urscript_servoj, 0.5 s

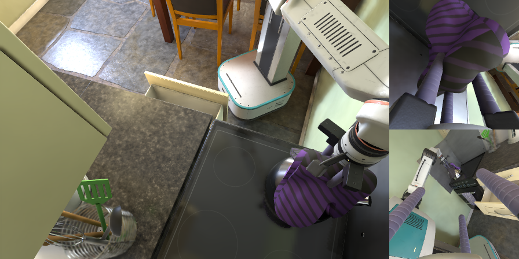R joints 159 84 21 138 14 -40 89, 423 -89 1195, 11 99 -7, 99 -9 14, 116. L joints 114 30 -89 57 -149 103 -106, 401 863 1102, -2 9 -100, 22 -97 -9, 52. Torso joints 744. Camera 700 884 1633, -7 -43 -90, -92 37 -11
servoj([2.7814, 1.4576, 0.3616, 2.4011, 0.2435, -0.6919, 1.5617]) # right
rq_move(0) # right
servoj([1.9963, 0.5175, -1.5554, 0.9907, -2.5943, 1.8052, -1.8473]) # left
rq_move(141) # left
set_torso([0.744])

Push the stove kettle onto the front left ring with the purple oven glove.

servoj([2.7764, 1.4508, 0.3676, 2.4015, 0.2521, -0.6891, 1.5547]) # right
servoj([1.9633, 0.5283, -1.5498, 0.9757, -2.5632, 1.8031, -1.8396]) # left
rq_move(159) # left
